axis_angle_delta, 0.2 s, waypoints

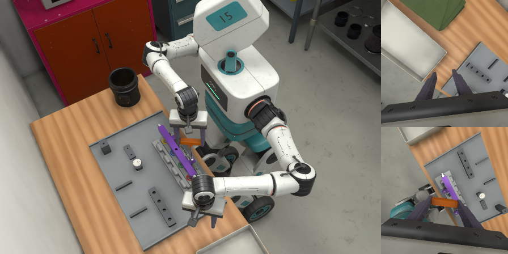R 327 142 254, 0 0 -100, 82 -57 0, 79. L 428 426 208, 0 0 -100, 74 -67 0, 50. Base. Camera 652 873 1464, -24 -53 -81, -88 47 -5

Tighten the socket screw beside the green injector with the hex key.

right position: 0.0 0.0 -0.1; rotation: -0.10 -0.04 -0.99 0.1; gripper: 6.9
left position: 0.0 0.0 0.0
base: 0.0 0.0 0.0
